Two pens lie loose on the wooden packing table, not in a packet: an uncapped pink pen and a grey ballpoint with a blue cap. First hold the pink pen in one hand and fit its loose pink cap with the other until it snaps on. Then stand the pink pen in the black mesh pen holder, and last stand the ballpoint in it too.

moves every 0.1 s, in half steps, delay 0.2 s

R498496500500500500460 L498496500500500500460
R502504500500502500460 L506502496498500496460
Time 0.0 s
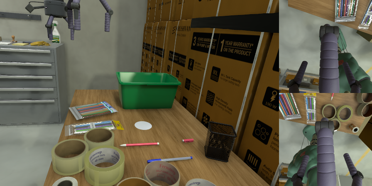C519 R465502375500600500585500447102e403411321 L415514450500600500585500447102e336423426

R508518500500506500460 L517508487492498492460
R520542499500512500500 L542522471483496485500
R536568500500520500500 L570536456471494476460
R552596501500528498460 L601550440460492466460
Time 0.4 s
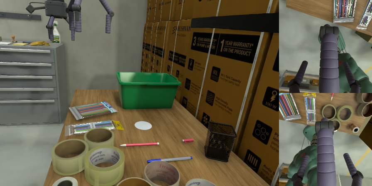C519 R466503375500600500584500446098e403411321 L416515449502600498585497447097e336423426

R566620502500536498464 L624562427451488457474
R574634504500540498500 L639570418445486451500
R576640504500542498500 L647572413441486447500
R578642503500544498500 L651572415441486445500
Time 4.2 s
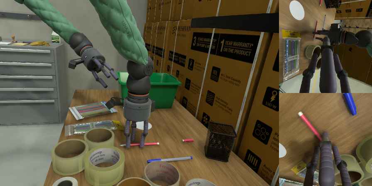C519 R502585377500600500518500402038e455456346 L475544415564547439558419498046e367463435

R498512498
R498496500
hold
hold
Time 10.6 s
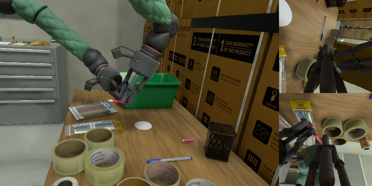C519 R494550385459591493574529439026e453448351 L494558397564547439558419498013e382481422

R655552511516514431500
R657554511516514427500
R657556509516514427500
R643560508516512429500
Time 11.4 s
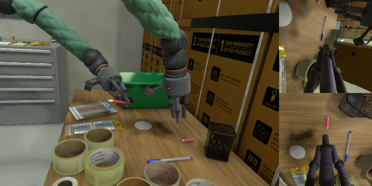C519 R540566387526596509571487431026e458458350 L494558397564547439558419498013e382481422

R512554505506504474500
R500536504505502484500
hold
hold
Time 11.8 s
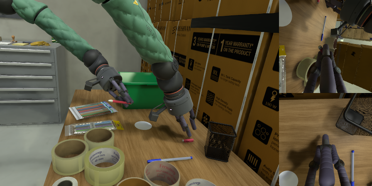C519 R548577388548587512564475427026e459467350 L494558397564547439558419498013e382481422

hold
hold
hold
hold
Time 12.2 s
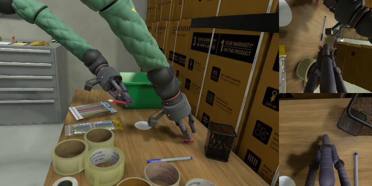C519 R548580388551585513563474426026e458469350 L494558397564547439558419498013e382481422

hold
R494502500
R492508500500502500500
R492516500
R492520500500504498500
R494520500
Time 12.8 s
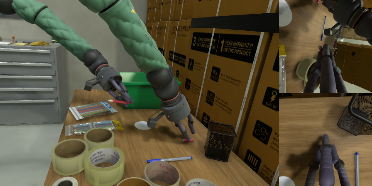C519 R548581388551585513562474426026e458470350 L494558397564547439558419498013e382481422

R494516500500502500484
R498508500
R498504498
hold
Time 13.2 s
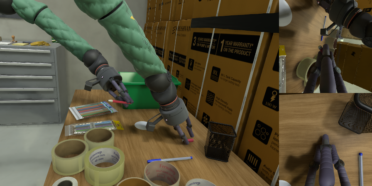C519 R548585389551585512561474425026e458473351 L494558397564547439558419498013e382481422

R496500498
hold
R496500498500500500496
R492500500
R486498501
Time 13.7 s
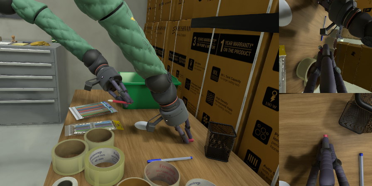C519 R548585389551585512561474425013e458474351 L494558397564547439558419498013e382481422

R470496504
R454494507500500500500
R442496509
R443496511
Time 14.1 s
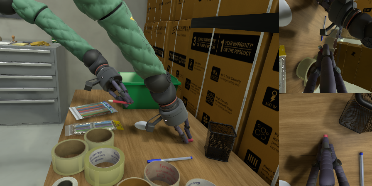C519 R547585389551585512561474425013e457473351 L494558397564547439559419498013e382481422

R454496509
R468498506500500500525
R482498501
R490498501
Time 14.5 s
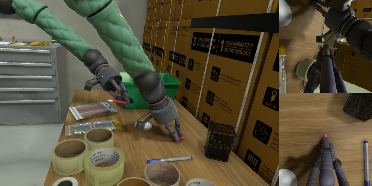C519 R538585390551585512561474425013e452472351 L494558397564547439558419498013e382481422

hold
hold
hold
hold
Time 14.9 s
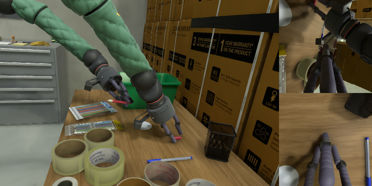C519 R537585391551585512561474425037e451471351 L494558397564547439558419498013e382481422

R492500500
R494496498
R494488498500502504500
R496482498500508508500
R500478498501518520500
R504478498502528530500
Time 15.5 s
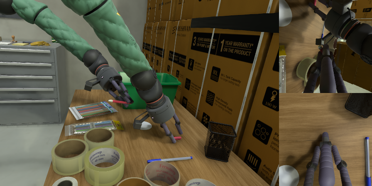C519 R537584391551585512561474425037e451471351 L494558397564547439558419498013e382481422

R506484498502538542500
R506490500503546552500
R504494504503550558500
R502494506504552560500
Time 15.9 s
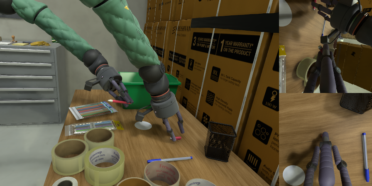C519 R538582390540591506554482417038e456467353 L494558397564547440558419498013e382481422

R500492508503544552500
R500492506502534540500
R498492502502522526500
R496494500
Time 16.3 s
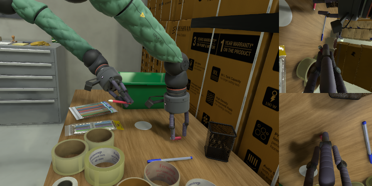C519 R539582390515599500535495406038e464476357 L494558397564547440558419498013e382481422

hold
hold
hold
R500502498
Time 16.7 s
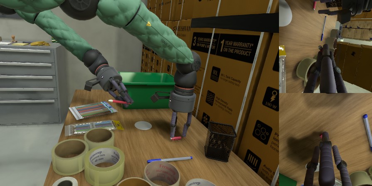C519 R539581391500600500523500403038e466483359 L494558397564547439558419498013e382481422

R502508496500496500500
R502518496
R500522496500494500500
R498522496
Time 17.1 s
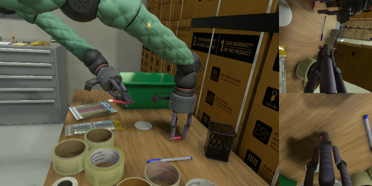C519 R539582391499600500524500403038e466484359 L494558397564547439558419498013e382481422

R498516498500498498462
R498508498
hold
hold
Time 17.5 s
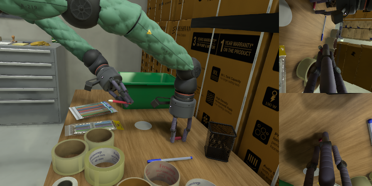C519 R540586390499600500526500403038e466487359 L494558397564547439558419498013e382481422

hold
hold
hold
hold
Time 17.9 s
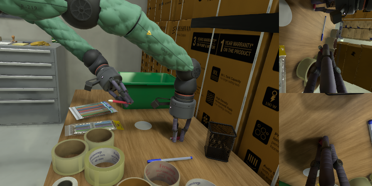C519 R540587390500600500526500403019e466487359 L494558397564547439559419498013e382481422

hold
R496486500
R496472500
R498444500
R496422498
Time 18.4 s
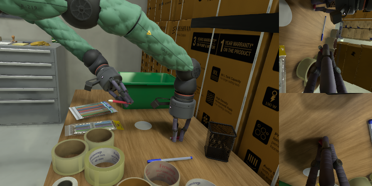C519 R540586390500600500526500403016e466487359 L494558397564547439558419498013e382481422

R490400497500498502500
R482388493500496502500
R459390484496488504500
R436402476494482508500
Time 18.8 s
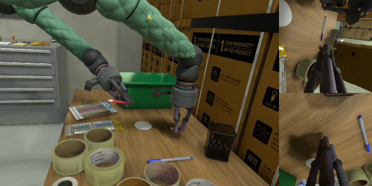C519 R540575390500600500526500403016e465480358 L494558397564547439558419498013e382481422

R404420464491472513500
R381434453489464517500
R361446446487458519500
R352452443485454521500
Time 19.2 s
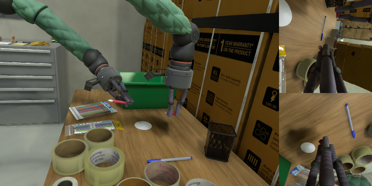C519 R530560386496600497536499407016e460463355 L494558397564547439558419498013e382481422

R348454441485452521500
R348456439485452521500
R348456439485452521500
R350456441485454521500
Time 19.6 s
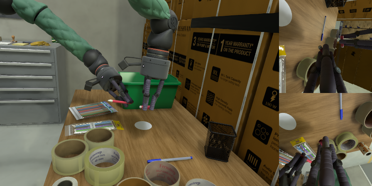C519 R507552377488599488558497419016e451447348 L494558397564547439558419498013e382481422

R367462452485458519500
R388470463487464517500
R421482483491472513500
R450490497493480510500
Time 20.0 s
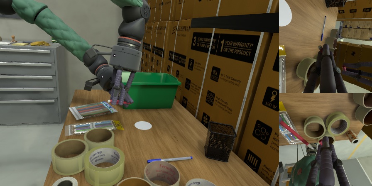C519 R485546369483596477577498436016e440434343 L494558397564547439558419498013e382482422

R476498507
R493500512
hold
R500498506
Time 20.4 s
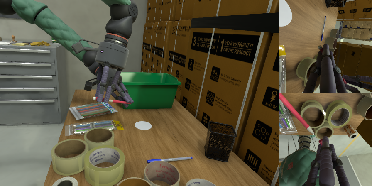C519 R477545368481594471583500445016e436431343 L494558397564547439558419498013e382482422

hold
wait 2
R498498500
R502500504
R504502506
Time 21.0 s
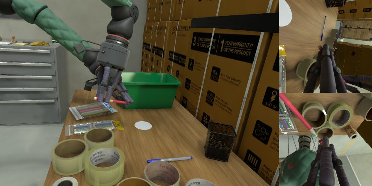C519 R477545369481594471583500445016e437432344 L494558397564547439558419498013e382481422

R507502510
R505502510
R505502510
R505502510
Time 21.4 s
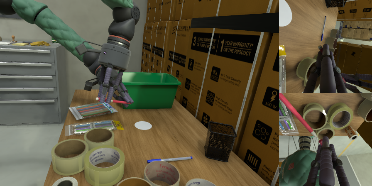C519 R479546370481594471583500445016e437433344 L494558397564547439558419498013e382481422

R505502510
R505502512
R505502512
R505502512
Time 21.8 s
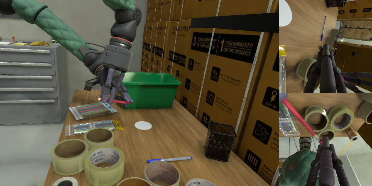C519 R480547372481594471583500445016e439434346 L494558397564547439558419498013e382481422

R505500510
R505500510
R505500510
R505502512
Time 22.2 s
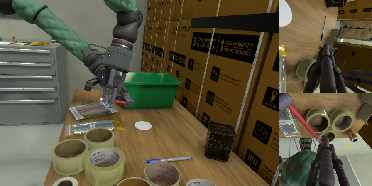C519 R481548374481594471583500445016e440435347 L494558397564547440558419498013e382481422

R505502512
R505502512
R505500510
R505500510
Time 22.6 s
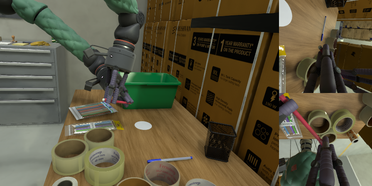C519 R482549376481594471583500445016e441436348 L494558397564547440559419498013e382481422

R505500510
R505502510
R505502510
R505500510
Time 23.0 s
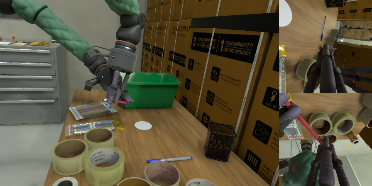C519 R483549377481594471583500445016e442437350 L494558397564547440559419499013e382481422

R505500510
R505500512
R505500512
R505500512
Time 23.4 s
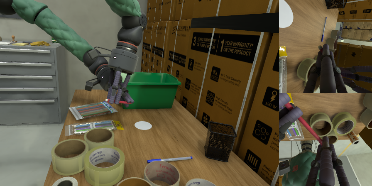C519 R484550378480593470583500445016e443438351 L495558398565548440558419498013e382481422

R505502514
hold
R505500512
R498494498502500498500 L496496498500500500500
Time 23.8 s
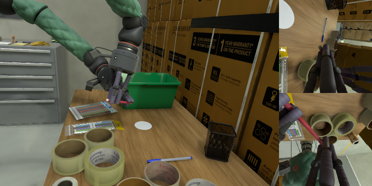C519 R484550379480593470584500445016e443439351 L495559398565548441558419498013e382482422

hold
hold
hold
hold
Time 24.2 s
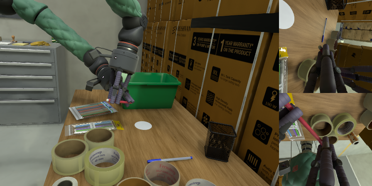C519 R484550379480593470584500445016e443439351 L495558398565548441558419499013e382482422

hold
R494494494502500498500
R491492490
R489490487
R489490487
R493492490
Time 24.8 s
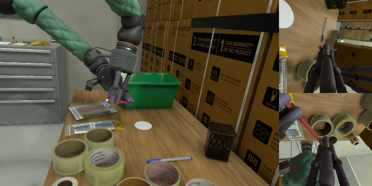C519 R483550378481594471584500446016e442438350 L495559398565548440558419499013e382482422

hold
hold
hold
hold
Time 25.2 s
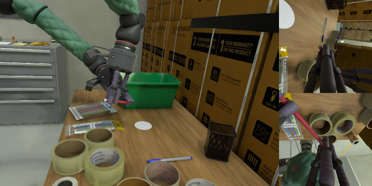C519 R483549377481594471584500445016e442437349 L495559398565548441558419499013e382482422

R498496502
R500498506
R502500508
R503500510
R503500510
R502498508
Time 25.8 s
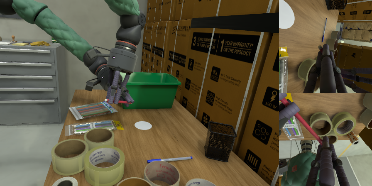C519 R483550378481594471584500445016e442438350 L495559398565548441558419498013e382482422

R502498508
R502498508
R502500508
R503500510
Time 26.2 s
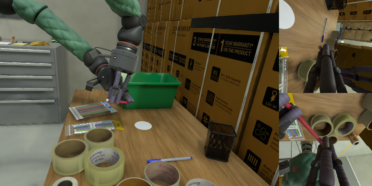C519 R484550379481594471584500445016e443438351 L495559399565548441558419499013e382482422

R503500510
R503500510
R503500510
hold
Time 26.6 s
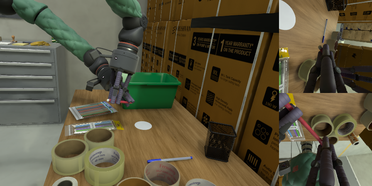C519 R484550380481593470584500446016e443439352 L495559399565548442558419498013e382482422

hold
R502498506
hold
R502498506502502498500
R500496502
R496494498
R494492492
R491492490
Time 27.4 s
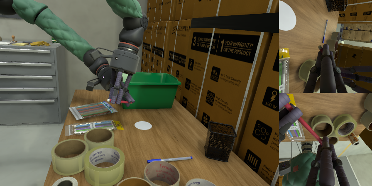C519 R484551380480593470584500445016e444440352 L495559400566548442558419498013e382482422

R491492490
hold
hold
hold
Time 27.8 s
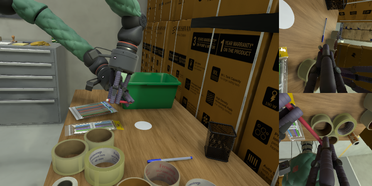C519 R484550379481594471584500445016e443438351 L495558398565548441558419499013e382482422

L498498502502498500521
hold
hold
L498496500
hold
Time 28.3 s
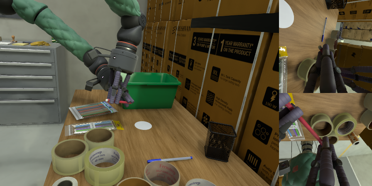C519 R484550379481594471584500445016e442438350 L495558398565548441558419499013e382482422

hold
hold
L494492502
R500496498 L488490507
R512492495496494500500 L475482518
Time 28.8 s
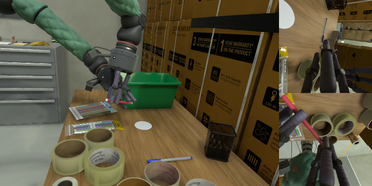C519 R483550378481594471583500445016e442438350 L495559398565548441559419498034e382481422

R527488490490488499500 L460474530500502500500
R555480481482478497500 L439460548502502502500
R583474473472468496500 L417452561504502504500
R614466465462456494500 L398446574506502508500
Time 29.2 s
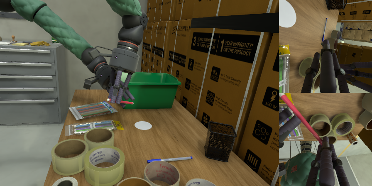C519 R485549378481593469585499447016e443439351 L492557401565548441558419498034e380478424

R638460462453448493500 L383444581511504509500
R652456461449442491500 L373442588513504511500
R660454464447438489500 L367442590513506513500
R662452468443434489500 L365440590513506513500
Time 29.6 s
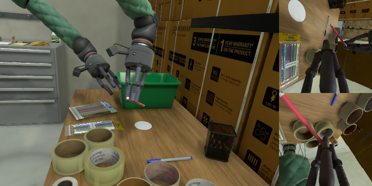C519 R501545373491587451594490466016e448445356 L478549411563552442561421495034e370465431

R665452474441432489500 L365442590513506513500
R663456480441430489500 L365442590513506513500
R663458484439430490500 L365442590513506513500
R660462491439428490500 L365442592513506513500
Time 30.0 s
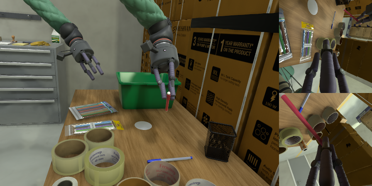C519 R527539368516569429598482504016e454456364 L458540426559559445565425489034e355451439

R654468495439428490500 L365440592513506513500
R640476500443432489500 L365442592515504513500
R620482501449438491500 L367442590513504513500
R590488503461450492500 L377446583513504513500
